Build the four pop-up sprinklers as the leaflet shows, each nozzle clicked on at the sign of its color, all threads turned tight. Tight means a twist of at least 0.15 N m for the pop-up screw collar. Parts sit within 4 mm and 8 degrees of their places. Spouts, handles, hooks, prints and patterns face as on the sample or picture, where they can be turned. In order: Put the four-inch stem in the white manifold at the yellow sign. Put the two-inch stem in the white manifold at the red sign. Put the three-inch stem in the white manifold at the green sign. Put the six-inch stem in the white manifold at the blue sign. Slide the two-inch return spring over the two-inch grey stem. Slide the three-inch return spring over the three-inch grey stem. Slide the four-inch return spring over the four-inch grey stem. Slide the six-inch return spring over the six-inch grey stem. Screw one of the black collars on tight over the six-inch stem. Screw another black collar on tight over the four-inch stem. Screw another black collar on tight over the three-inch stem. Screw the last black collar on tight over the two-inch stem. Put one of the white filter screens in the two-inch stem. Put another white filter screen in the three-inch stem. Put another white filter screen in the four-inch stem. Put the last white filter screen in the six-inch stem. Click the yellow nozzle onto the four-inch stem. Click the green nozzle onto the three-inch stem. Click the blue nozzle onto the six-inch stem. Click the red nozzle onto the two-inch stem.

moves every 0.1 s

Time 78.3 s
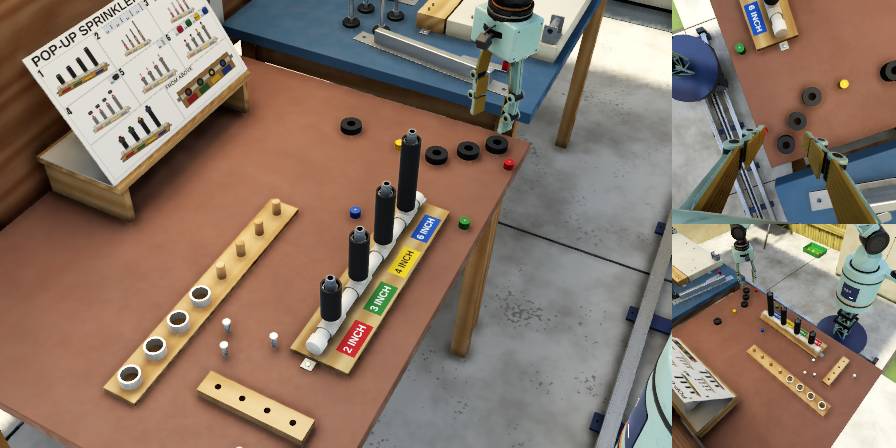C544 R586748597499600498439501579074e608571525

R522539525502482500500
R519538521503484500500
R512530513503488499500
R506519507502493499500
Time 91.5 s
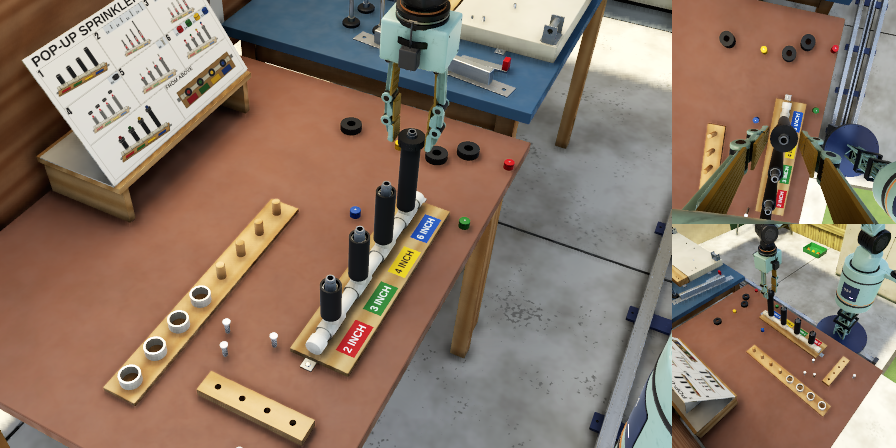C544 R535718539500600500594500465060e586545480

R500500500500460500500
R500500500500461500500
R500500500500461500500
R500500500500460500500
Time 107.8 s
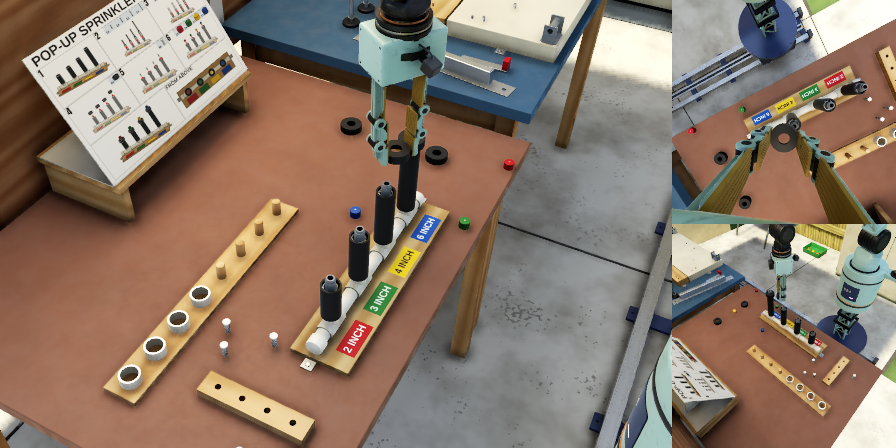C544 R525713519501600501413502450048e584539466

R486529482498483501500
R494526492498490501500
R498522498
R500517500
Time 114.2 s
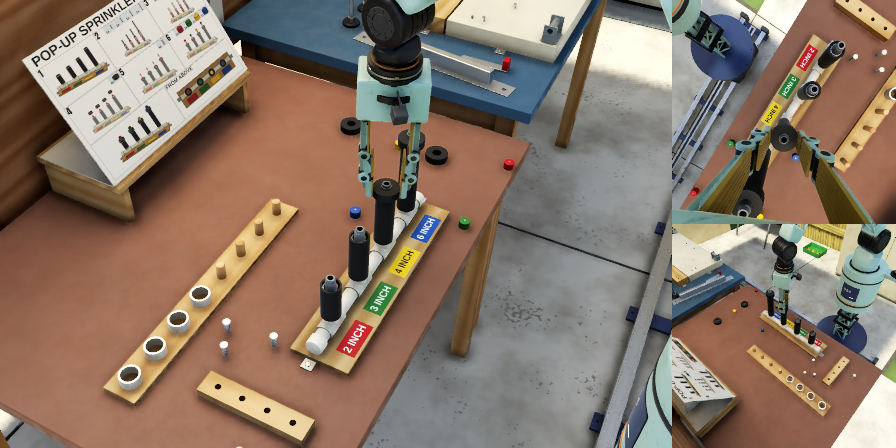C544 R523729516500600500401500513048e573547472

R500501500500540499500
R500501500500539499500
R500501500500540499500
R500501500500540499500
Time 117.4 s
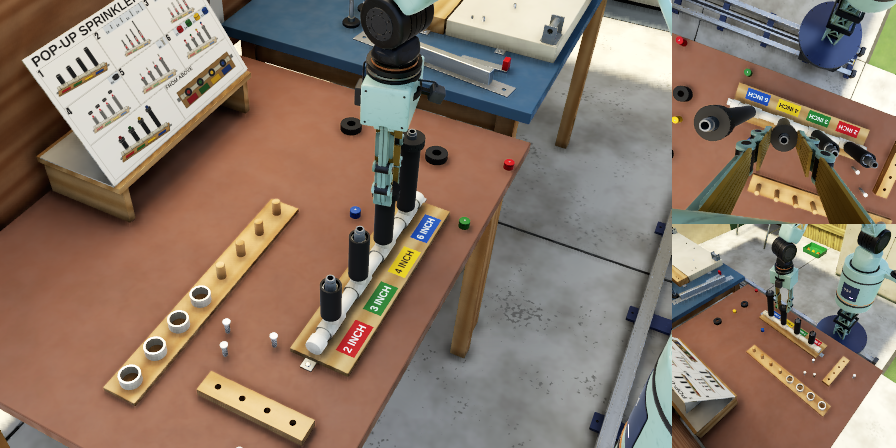C544 R523729516500600499466499406048e573547472

R500501500501521500500
R500501500501506500500
hold
hold
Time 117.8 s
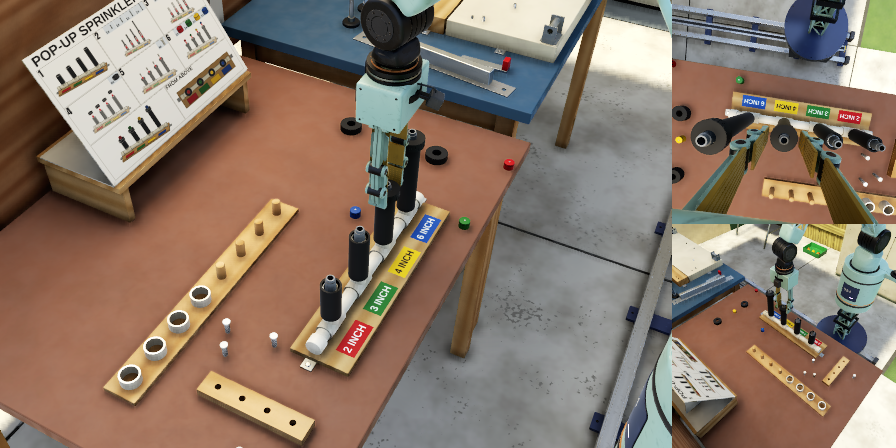C544 R523729516500600500455500411060e573547472

hold
R500500500500496500500
R500500500500481500500
R500500500500467500500
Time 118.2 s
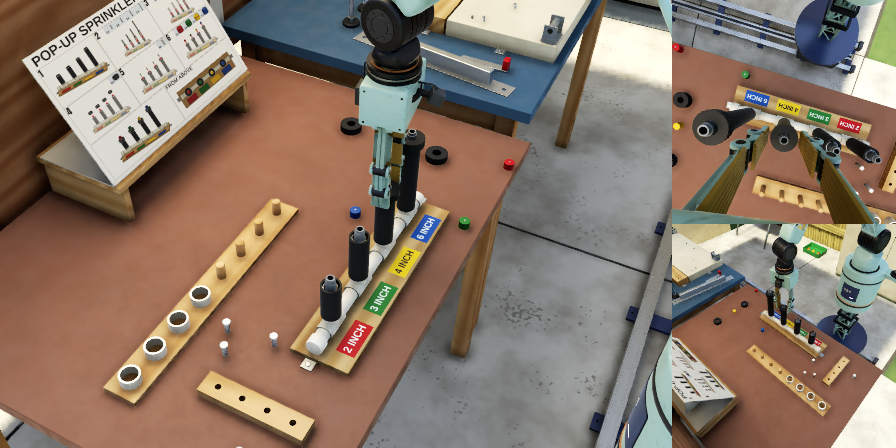C544 R523729516500600500474500404060e573547472

R500500500500461500500
R500500500500460500500
R500500500500460500500
R500500500500460500500
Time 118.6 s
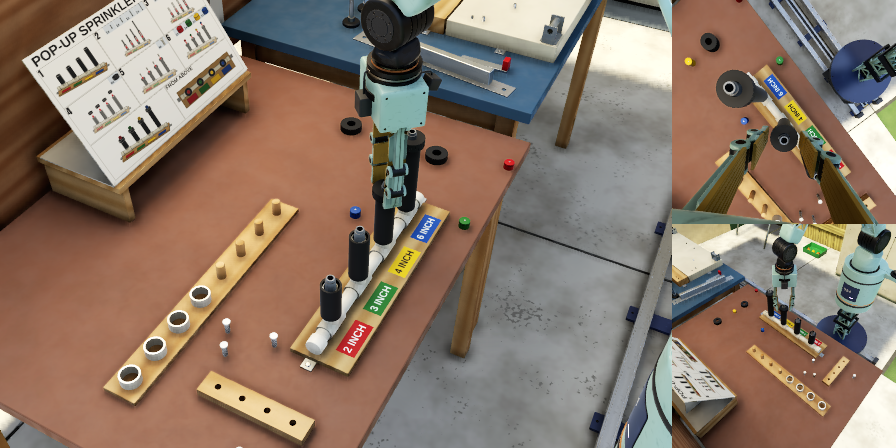C544 R523729516500600500535500406060e573547472

R500500500500461500500
R500500500500461500500
R500500500500460500500
R500500500500460500500
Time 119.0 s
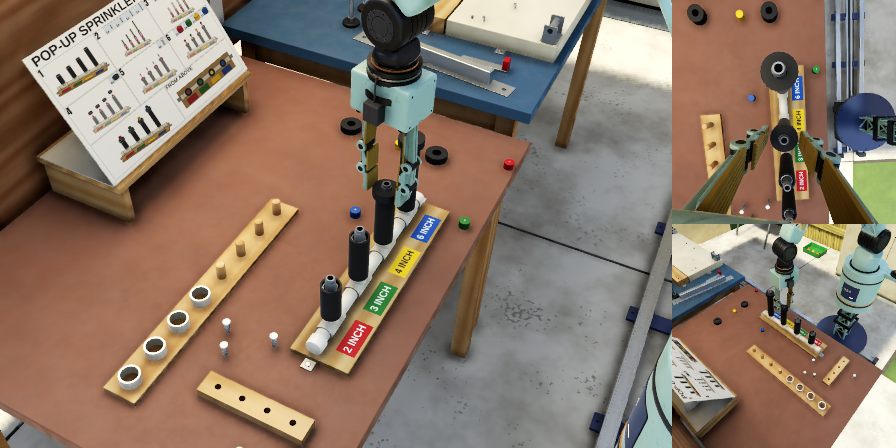C544 R522729516500600500582500443060e573547472

R500500500500460500500
R500500500500460500500
R500500500500461500500
R500500500500461500500
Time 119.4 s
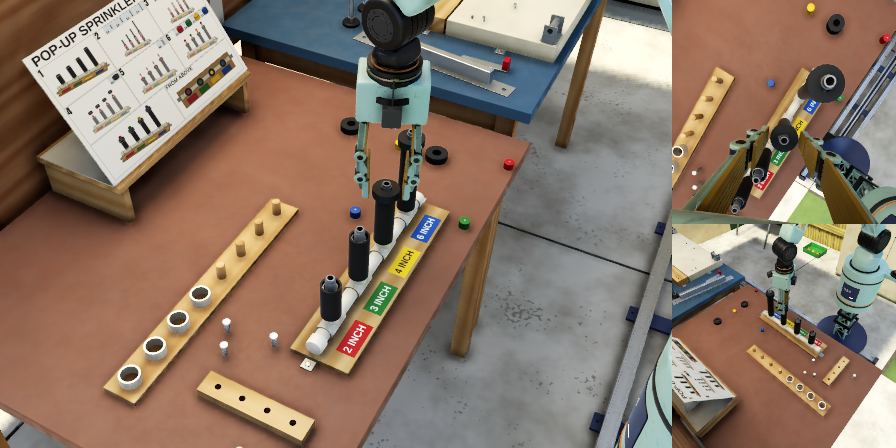C544 R522729516500600500600500501060e573547472

R500500500500460500500
R500500500500461500500
R500500500500461500500
R500500500500460500500
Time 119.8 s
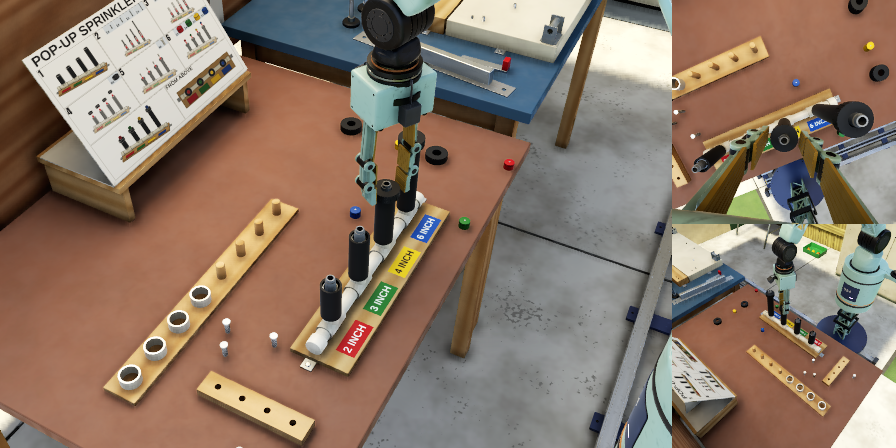C544 R522729515500600500581501558060e573547472

R500500500500460500500
R500500500500461500500
R500500500501461500500
R500500500501460500500
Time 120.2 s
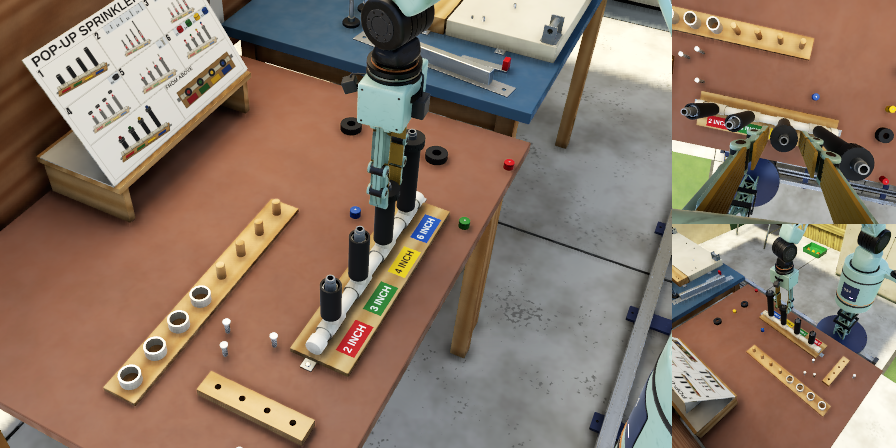C544 R522729516500600500533500595060e573547472

R500499500500460500500
R500500500500460500500
R500500500500461500500
R500500500500461500500
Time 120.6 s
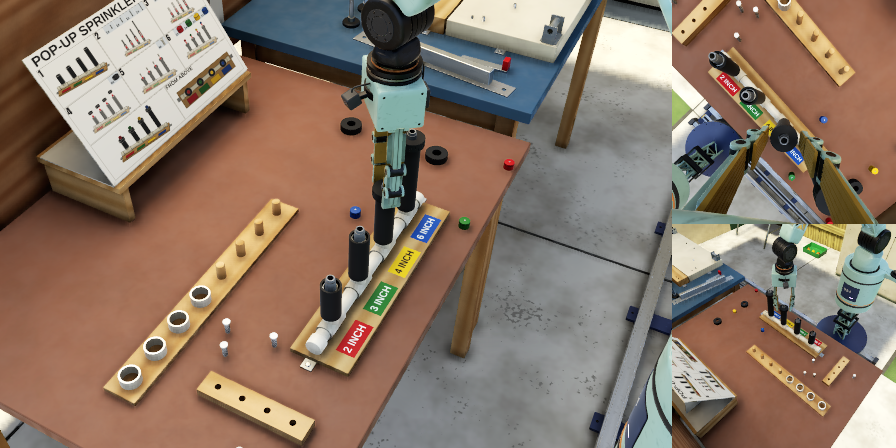C544 R522729515500600500472500596060e573547472

R500500500500464500500
R500500500500479500500
hold
hold
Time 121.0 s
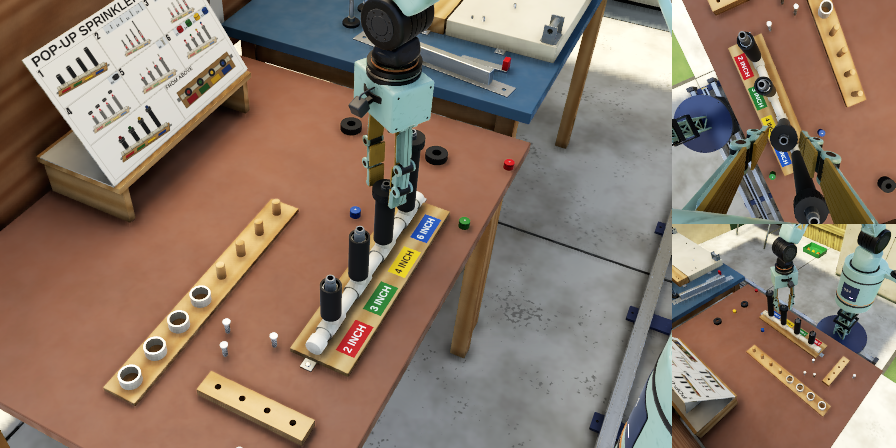C544 R522729516500600500448500585060e573547472

R500500500500500500485
hold
hold
hold
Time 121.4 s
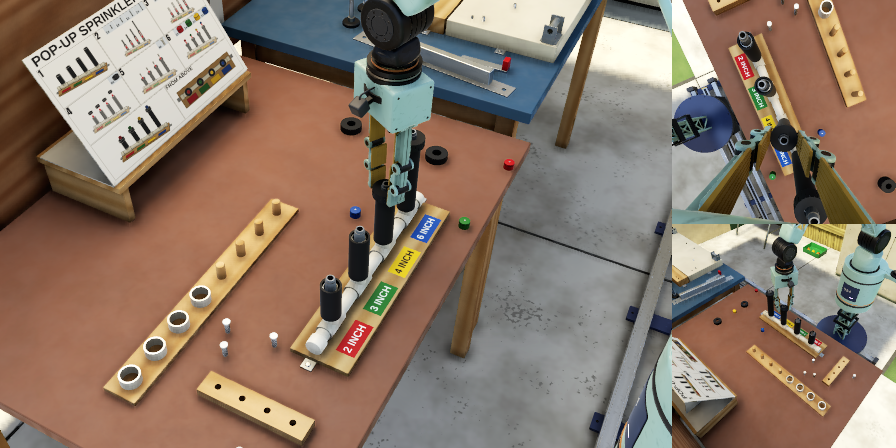C544 R523729516500600500447500585049e573547472

hold
R500500500500511500500
R500500500500528500495
R500500500500538500500
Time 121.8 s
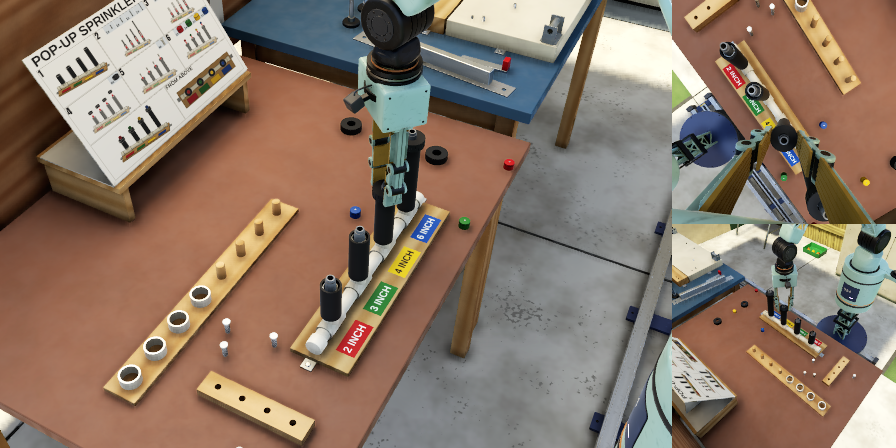C544 R522729516500600500473500596048e573547472

R500500500500540500500
R500500500500539500500
R500500500500539500500
R500500500500540500500
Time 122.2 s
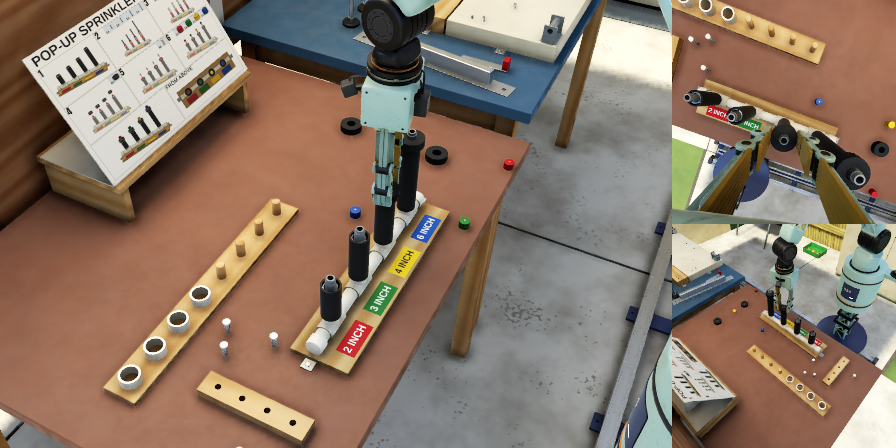C544 R523729516500600500534500594048e573547472

R500500500500540500500
R500500500500540500500
R500500500500540500500
R500500500500540499500
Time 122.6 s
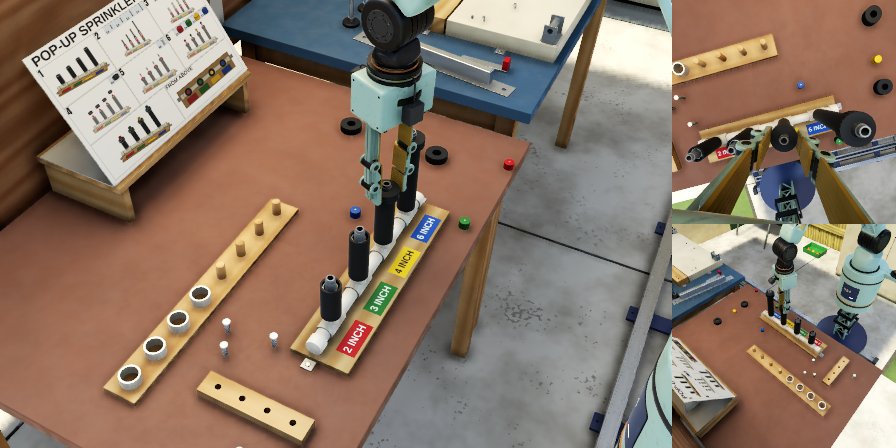C544 R523729516500600500582500557048e573547472

R500500500500540500500
R500500500500540500500
R500500500500539500500
R500500500500539500500
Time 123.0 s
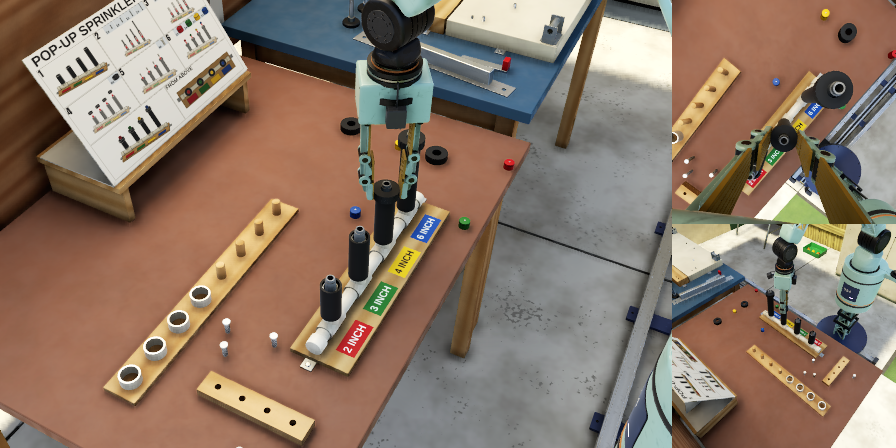C544 R523730516500600500600500499048e573547472

R500500500500540500500
R500500500500540500500
R500500500500540500500
R500500500500540500500
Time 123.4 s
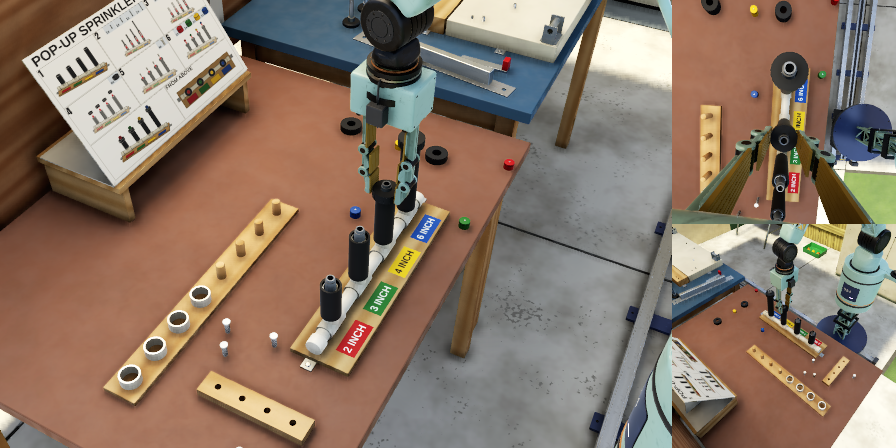C544 R523730516500600500581500441048e573547472

R500500500500540500500
R500500500500540500500
R500500500500539500500
R500500500500539500500
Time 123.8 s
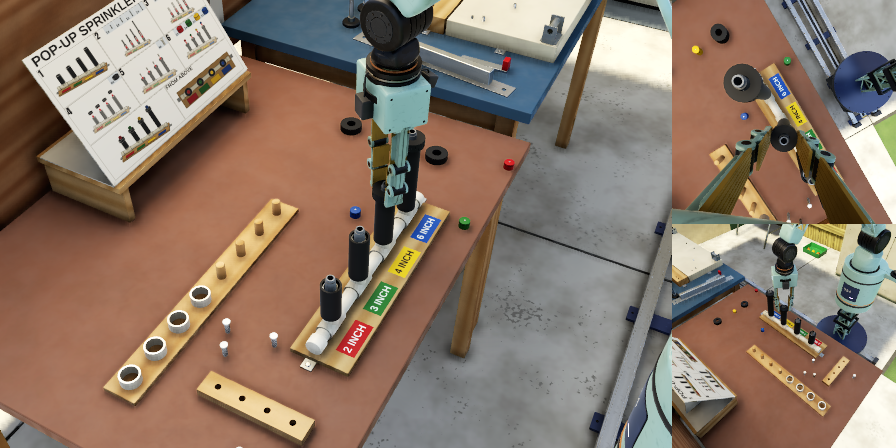C544 R523730516500600500532500405048e573547472

R500500500500540501500
R500500500500540500500
R500500500500540500500
R500500500500540500500
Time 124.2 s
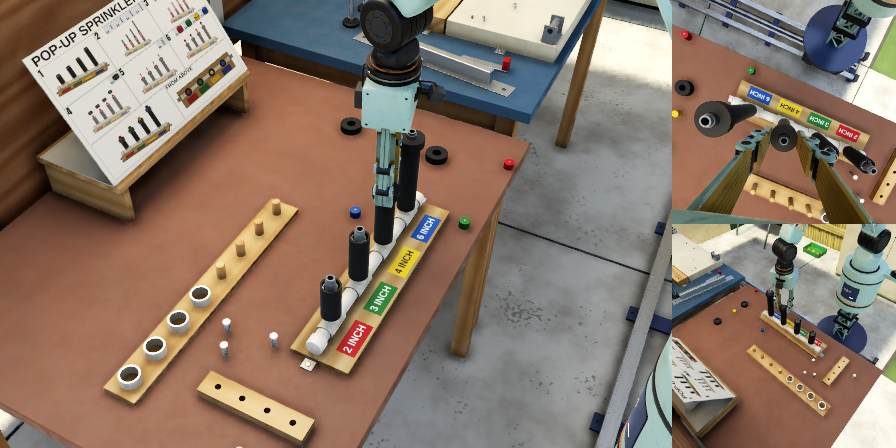C544 R523730516500600500471500404048e573547472

R500500500500536500512
R500500500500521500500
hold
hold
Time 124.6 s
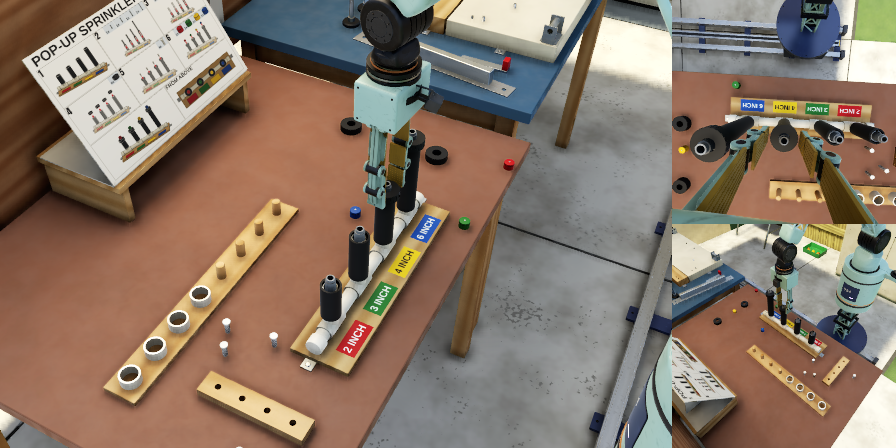C544 R523730516500600500447500415060e573547472

R500500500500495500500
R500500500500481500500
R500500500500467500500
R500500500500461500500
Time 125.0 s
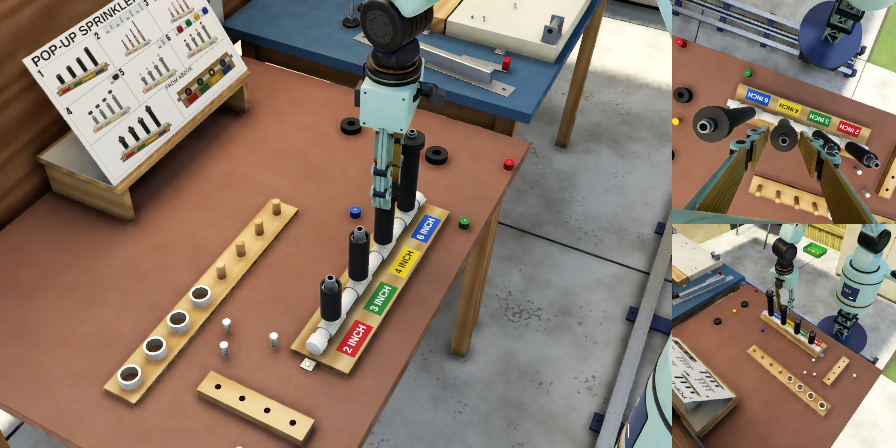C544 R523730516500600500479500402060e573547472

R500500500500460500500
R500500500500460500500
R500500500500460500500
R500500500500460500500
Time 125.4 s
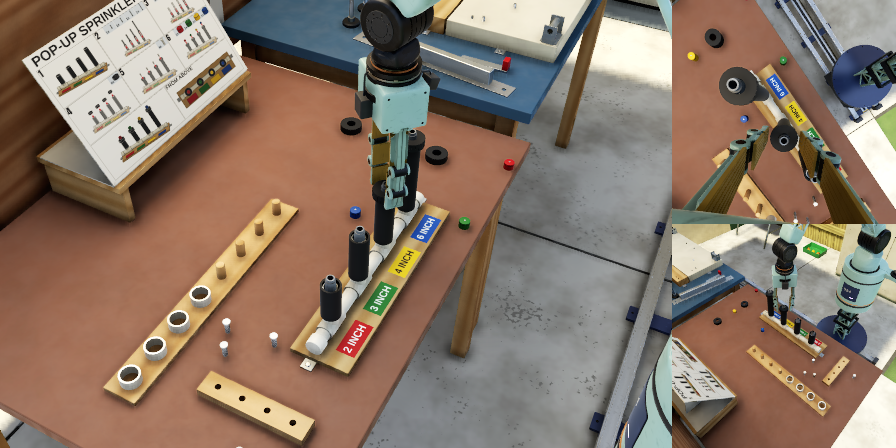C544 R523730516500600500540500408060e573547472

R500500500500460500500
R500500500500460500500
R500500500500460500500
R500500500500461500500
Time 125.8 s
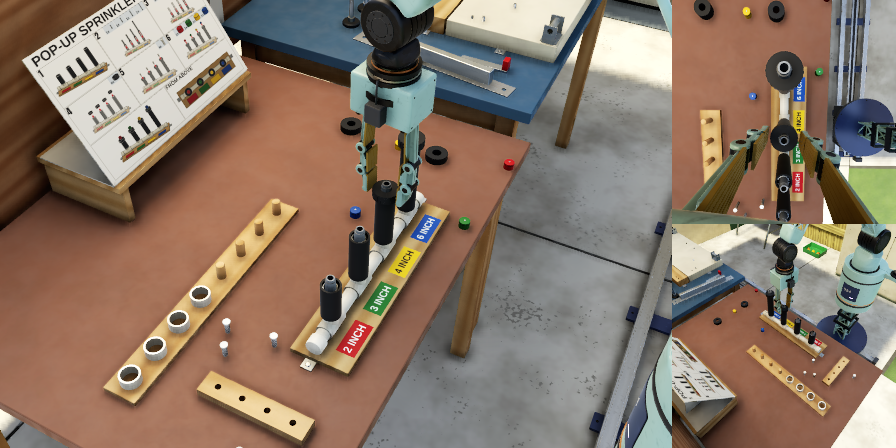C544 R523730516500600500586500449060e573547472

R500500500500461500500
R500500500500460500500
R500500500500460500500
R500500500500460500500
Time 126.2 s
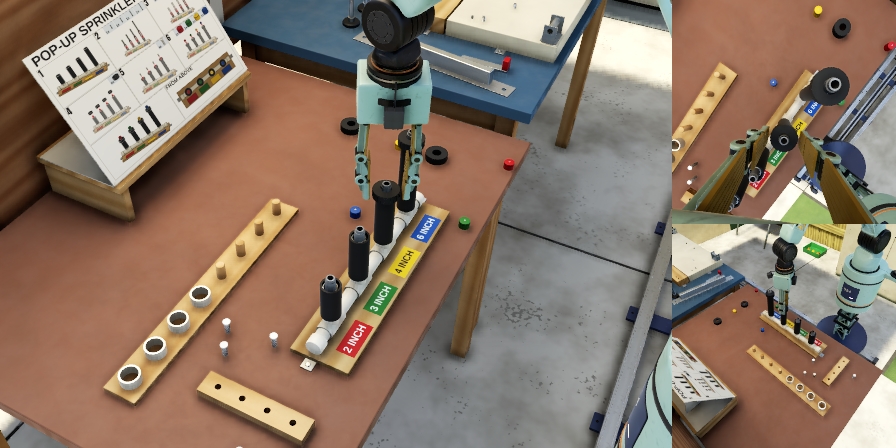C544 R523730516500600500600500508060e573547472

R500500500500461500500
R500500500500461500500
R500500500500460499500
R500500500500460499500
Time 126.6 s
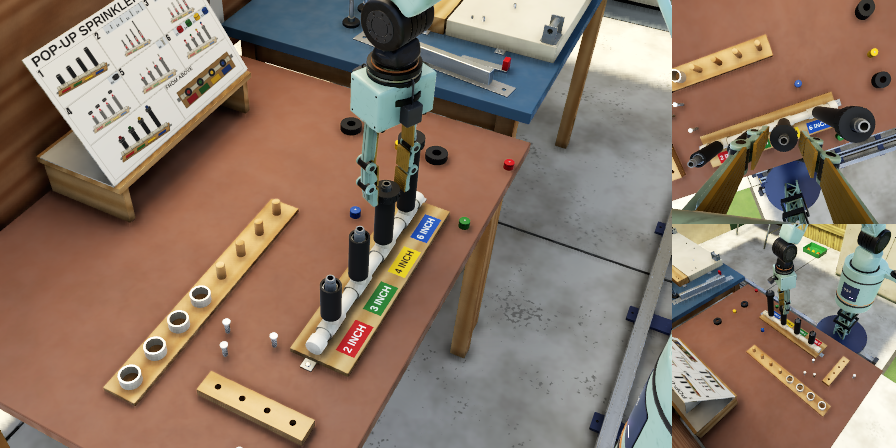C544 R523730516500600500577500564060e573547472

R500500500500460500500
R500500500500460500500
R500500500500461500500
R500500500500461500500
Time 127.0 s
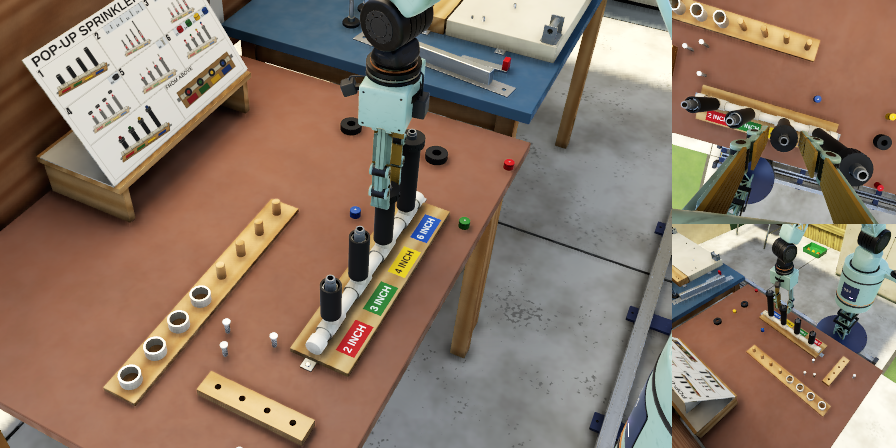C544 R523730516500600500526500597060e573547472

R500500500500460500500
R500500500500460500500
R500500500500460500500
R500500500500461500500
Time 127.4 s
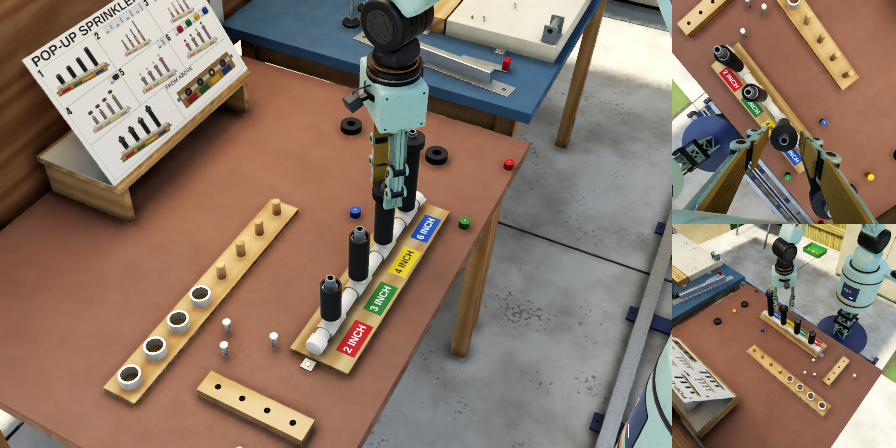C544 R523730516500600500465500594060e573547472

R500500500500461500500
R500500500500460500500
R500500500500460500500
R500500500500461500500
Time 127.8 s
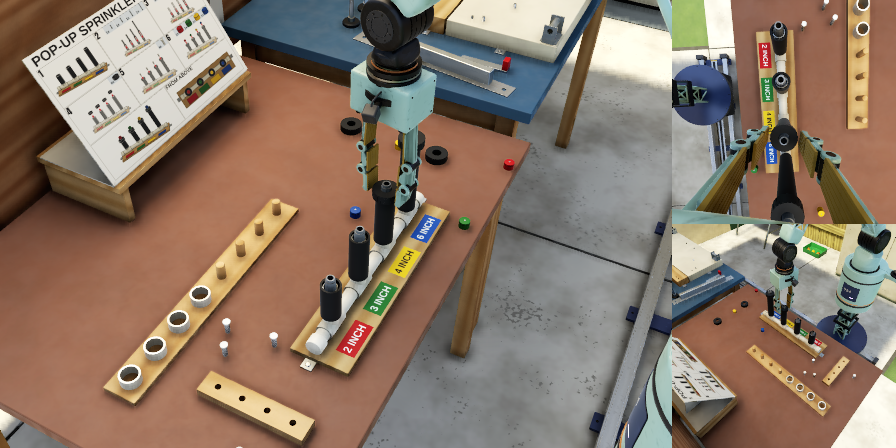C544 R522730516500600500417500556060e573547472

R500500500500461500500
R500500500500460500500
R500500500500460500500
R500500500500460500500
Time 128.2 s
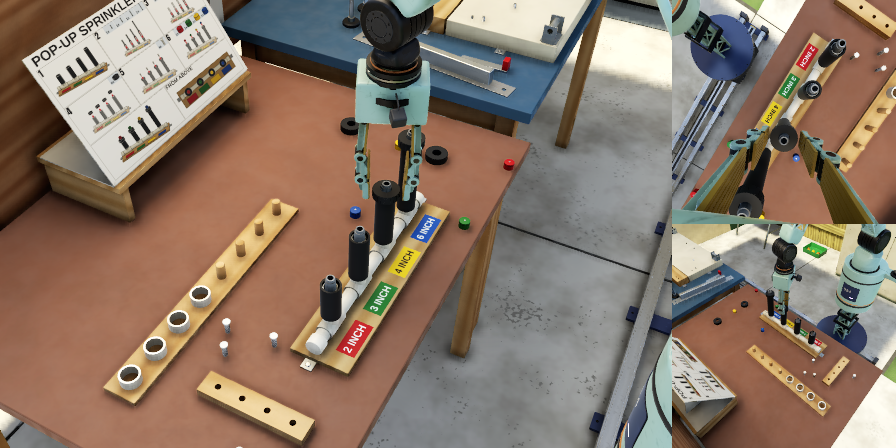C544 R523730516500600500400500498060e573547472

R500500500500460500500
R500500500500461500500
R500500500500467500500
R500500500500482500500
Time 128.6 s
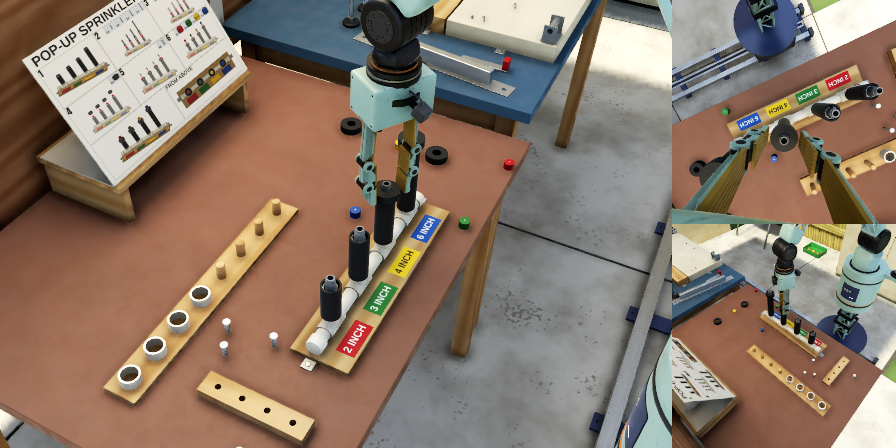C544 R523730516500600500415500448060e573547472

hold
hold
R500500500500501500486
hold
hold
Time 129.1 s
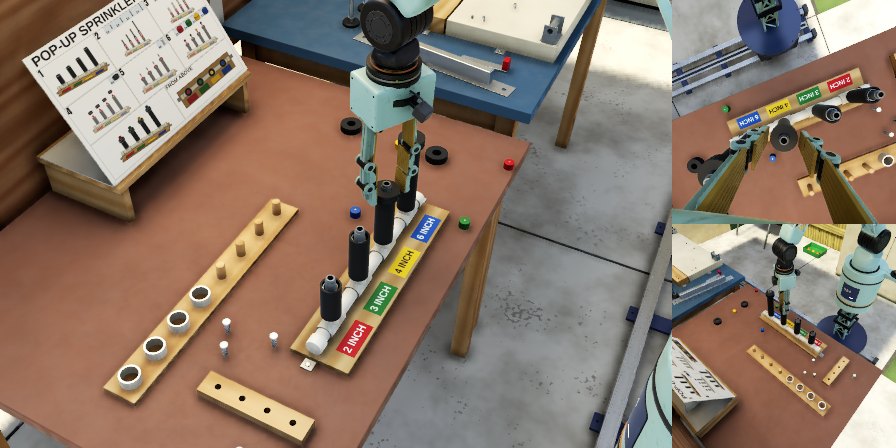C544 R523730516500600500415500447055e573547472

hold
R500500500500500500493
hold
R500500500500501500500
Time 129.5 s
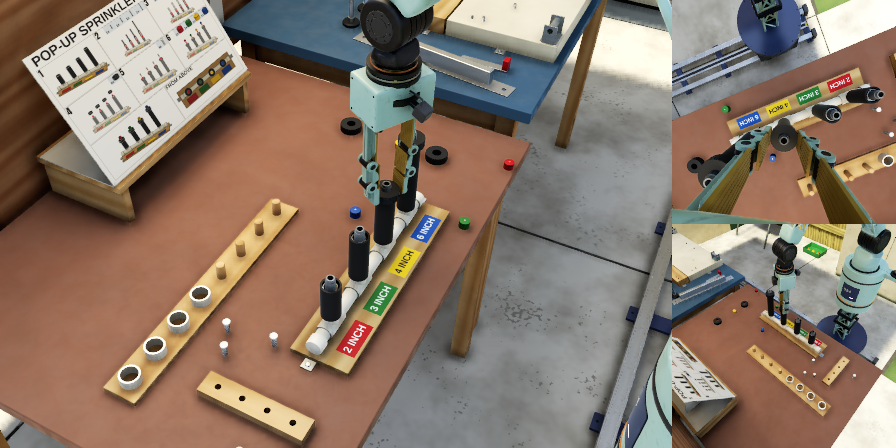C544 R523730516500600500415500447048e573547472

R500500500500514500500
R500500500500530500500
R500500500500539500500
R500500500500541500500
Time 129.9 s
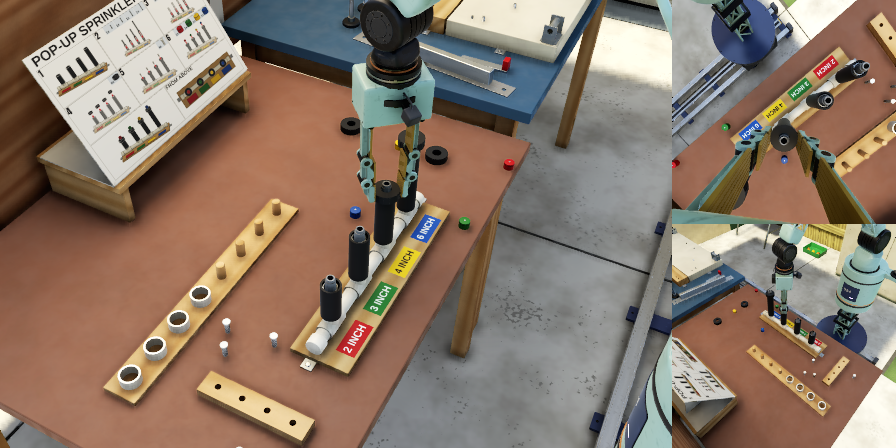C544 R523730516500600500401500483048e573548472

R500500500500540500500
R500500500500540500500
R500500500500541500500
R500500500500541500500
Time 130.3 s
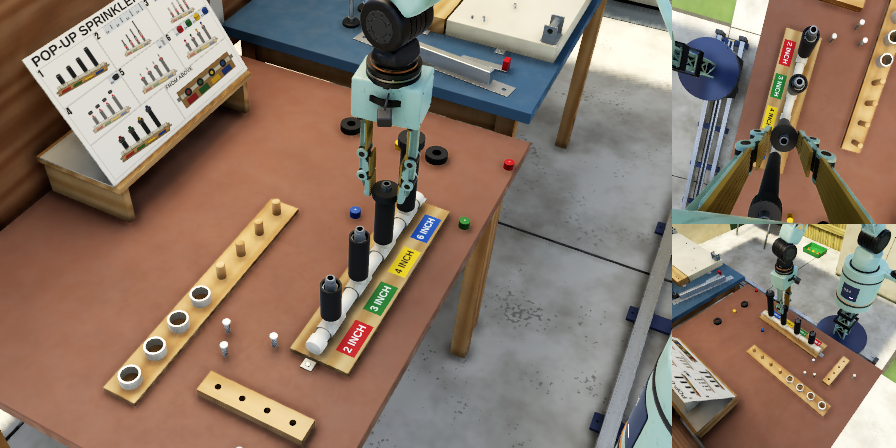C544 R523730515500600500408500540049e573548472

R500500500500494500500
hold
hold
hold
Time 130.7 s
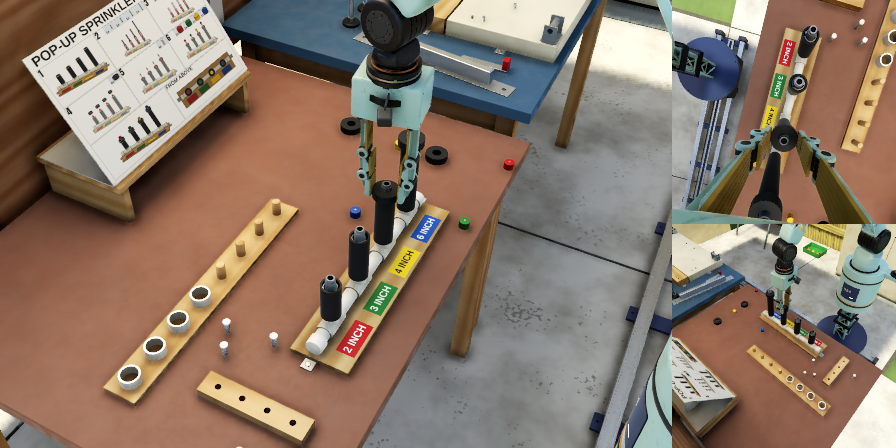C544 R523730516500600500406500535049e573548472

hold
R500500500500506500500
R500500500500512500500
R500500500500513500500
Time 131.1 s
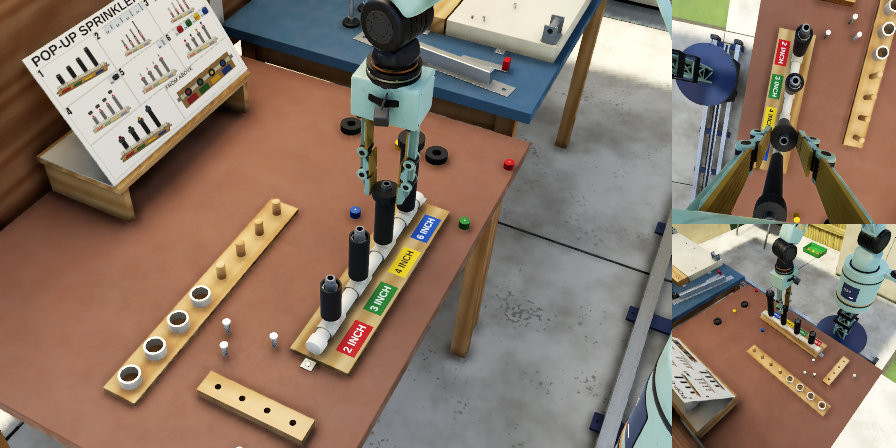C544 R523730516500600500410500543049e573548472

R500500500500513500500
R500500500500513500500
R500500500500513500500
R500500500500513500500
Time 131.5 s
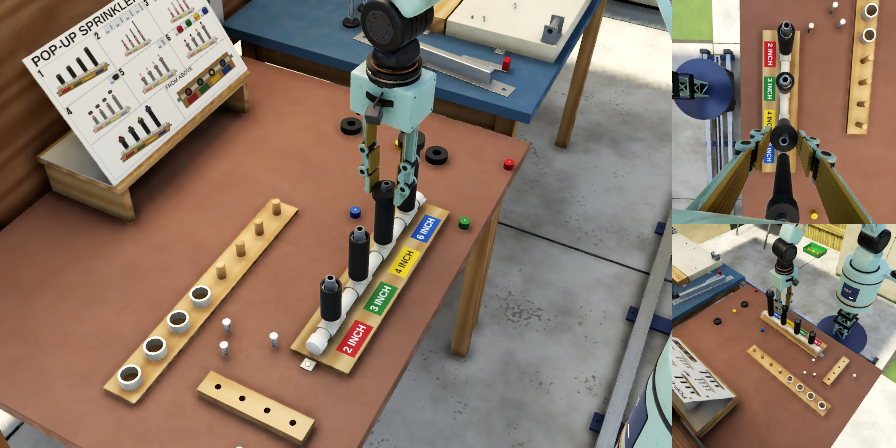C544 R523730516500600500418500558049e573548472

R500500500500498500500
hold
hold
hold
hold
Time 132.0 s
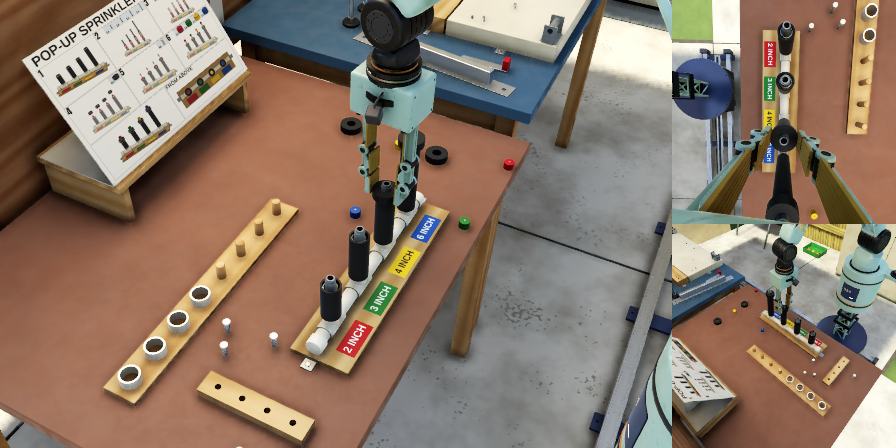C544 R523730516500600500417500556048e573548472

R500500500500502500500
R500500500500503500522
hold
R500500500500501500500
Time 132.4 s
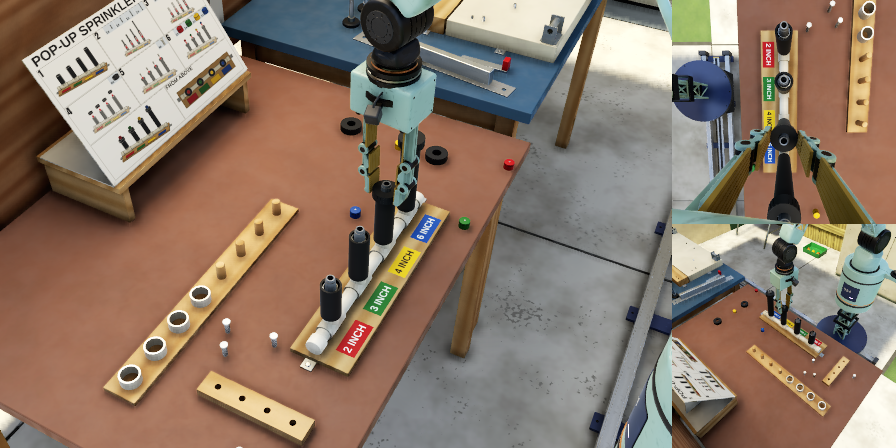C544 R523730516500600500419500559055e573548472

hold
hold
hold
R500498500
R500489500
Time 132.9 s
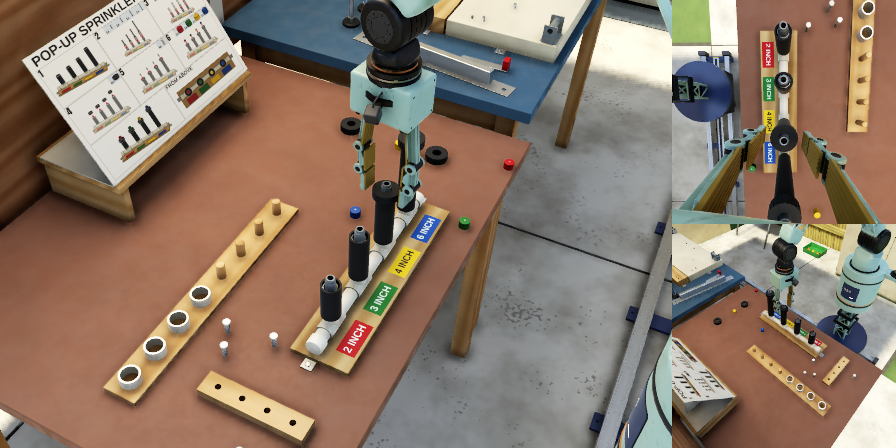C544 R523730516500600500419500559071e573547472

R500479500
R501473502500499500503
R502473505500498500500
R507471516500495500500
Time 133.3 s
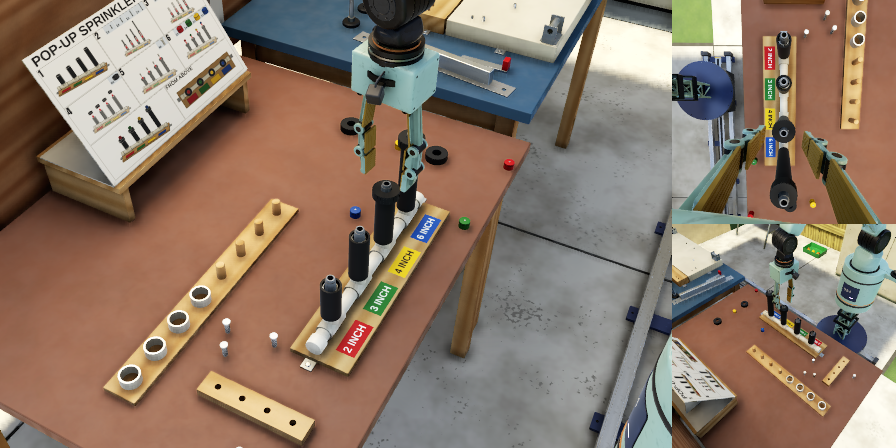C544 R523719517500600500418499558073e579542468

R512470528500493500500
R516474538499491500500
R519480542499491499500
R520488546500491499500
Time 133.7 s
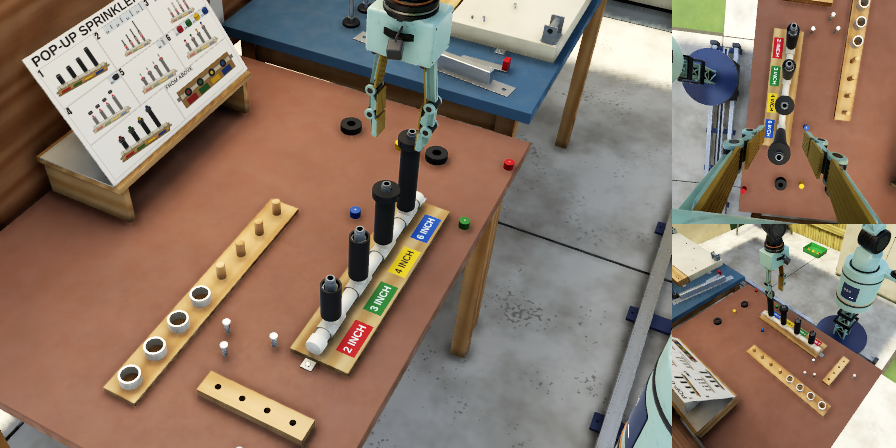C544 R529707531499600499412500547074e588539471

R521496548501491499500
R521507548501491499500
R520516546501491499500
R519525543502491500500
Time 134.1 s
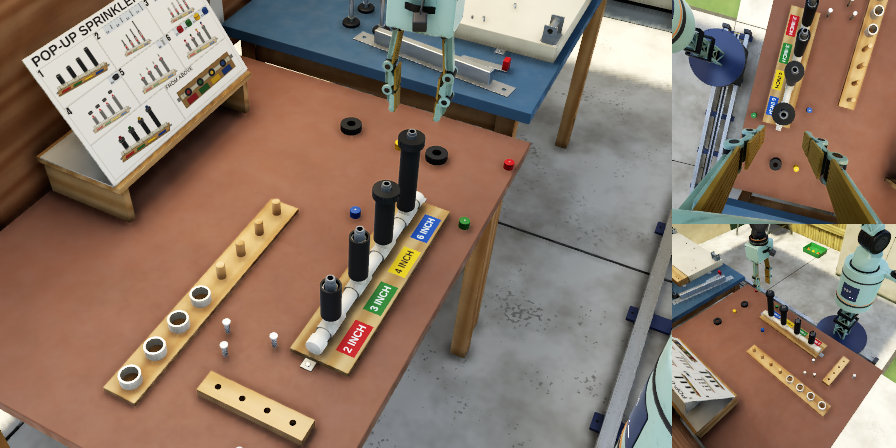C544 R538709552500600498406500534074e591545484

R518530541502491500500
R518534538502491499500
R516537537502491499500
R515539534502491500500
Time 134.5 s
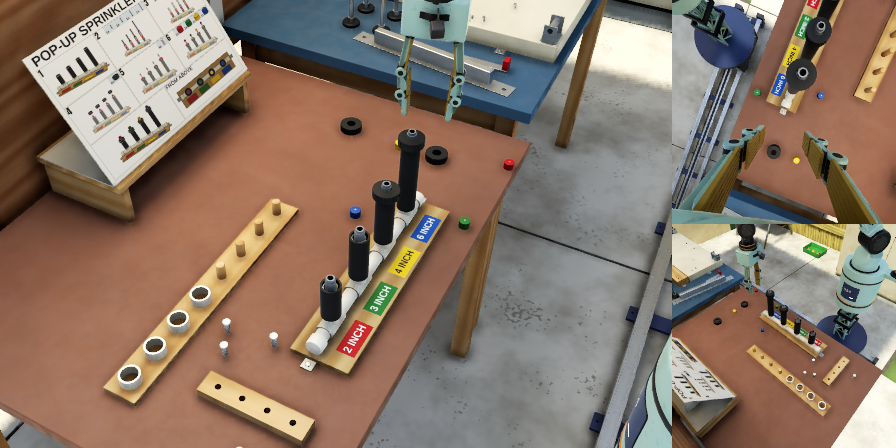C544 R545723569500600498402500521074e590555499

R515540533503491500500
R514542531503491500500
R513543530502490500500
R513544529502490500500
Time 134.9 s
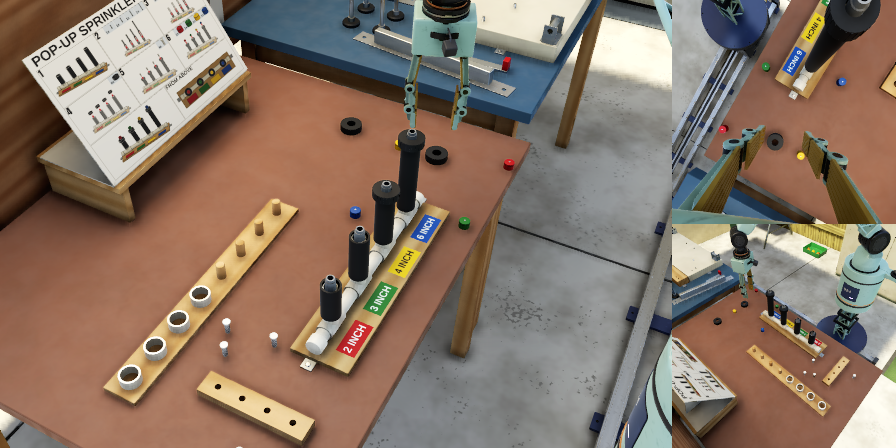C544 R551740582500600498400500506074e589568514

R512544528502491500500
R511543524502492500500
R509541521502493500500
R506531513502494500500
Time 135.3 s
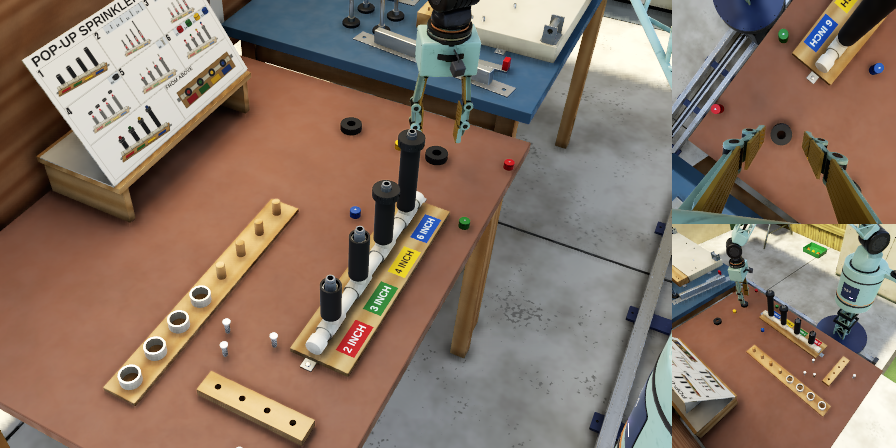C544 R556759593500600498400500494074e589583528

R503520506502496501500
R501510502
R501504500502500500500
hold
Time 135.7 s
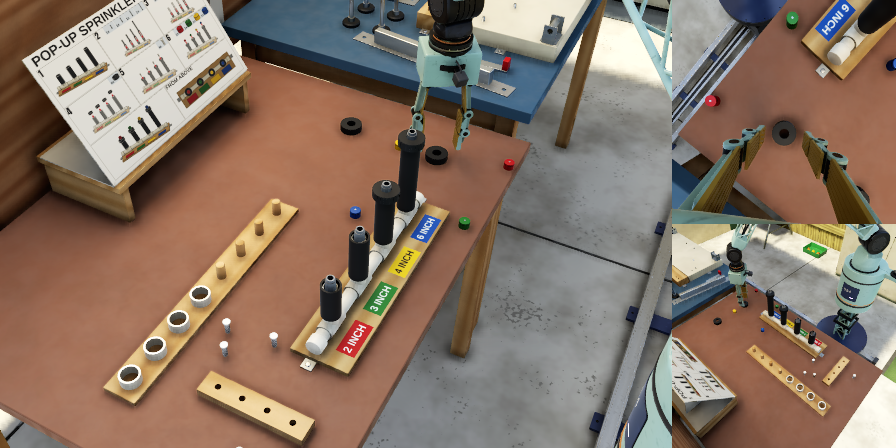C544 R557764595500600499401500490074e588586530

hold
R500509500
R499517500
R499518500
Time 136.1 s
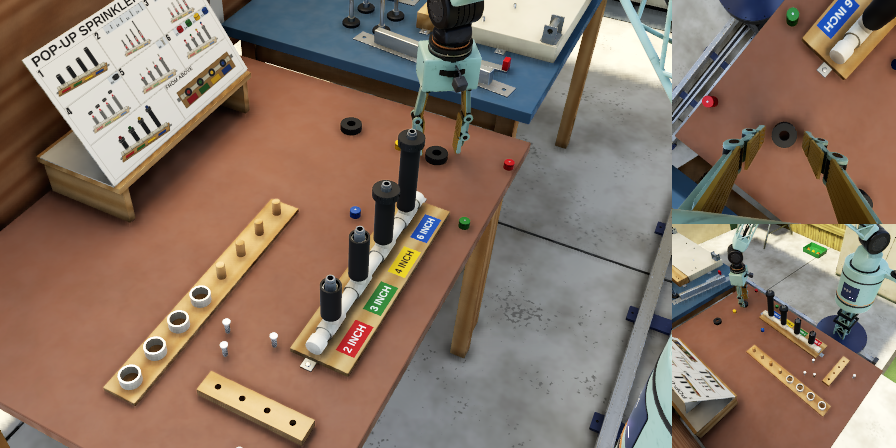C544 R557768595500600500400500490074e588588531

R499513499
R500507499
hold
hold
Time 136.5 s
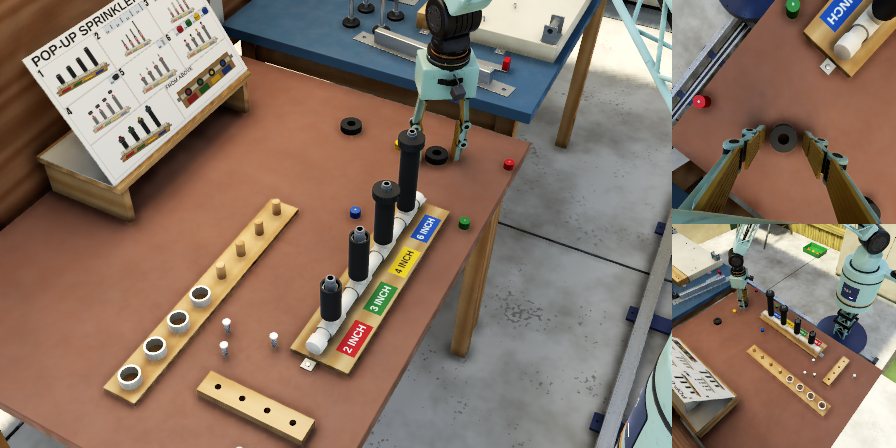C544 R557771595500600500400500490074e587591533

R500499500500500500472
hold
hold
hold
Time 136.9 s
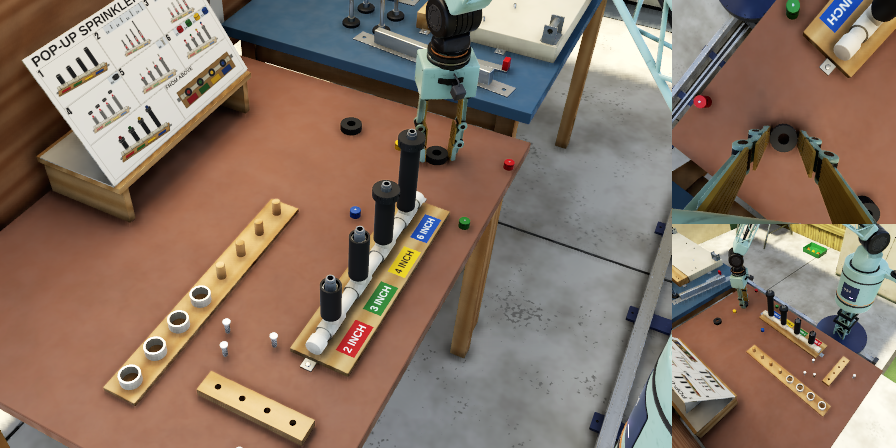C544 R557771595500600500400500490049e587591533

hold
R500500500500500500494
hold
hold
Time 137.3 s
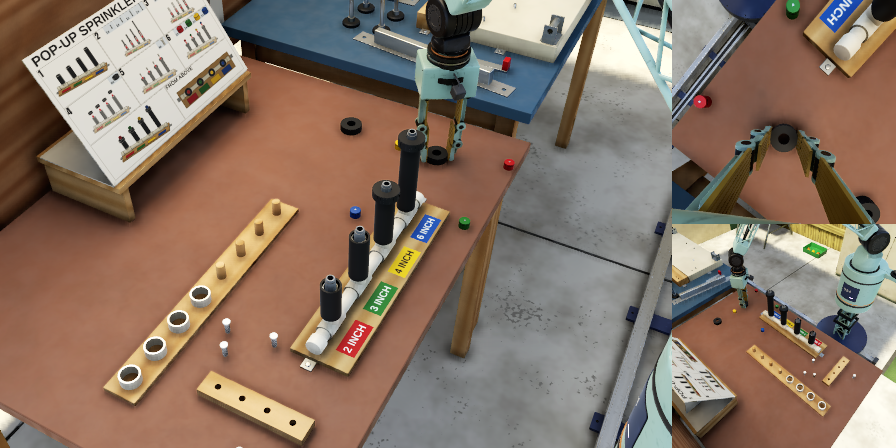C544 R557771595500600500400500490048e587591533

hold
hold
R499492499500499500500
R496483496500498500500
R489475488500496500500
